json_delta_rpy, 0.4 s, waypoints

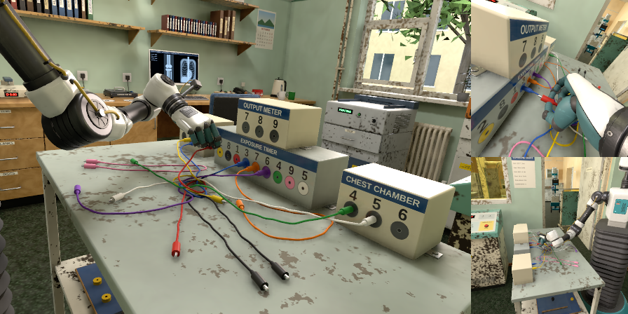R 373 -557 881, 9 -42 -90, -73 -65 23, 1, tips 18 36 105, 18 57 108, 6 45 62, -10 43 55, -22 42 51. Base. Camera -474 -659 1109, 96 4 -27, 7 -99 8

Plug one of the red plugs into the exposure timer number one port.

{"arm": {"position": {"x": 5.7, "y": -10.2, "z": -13.7}, "grip": 0.00, "thumb": {"thumb_x": 1.4, "thumb_y": 22.0, "thumb_z": -15.0}, "index": {"index_x": 5.5, "index_y": -21.2, "index_z": -16.0}, "middle": {"middle_x": 0.0, "middle_y": -0.8, "middle_z": 0.6}, "ring": {"ring_x": -0.4, "ring_y": -0.4, "ring_z": 0.4}, "little": {"little_x": 0.4, "little_y": 0.0, "little_z": 0.1}}, "base": {"forward": 0.4, "left": 0.1, "turn_left": 0.0}}
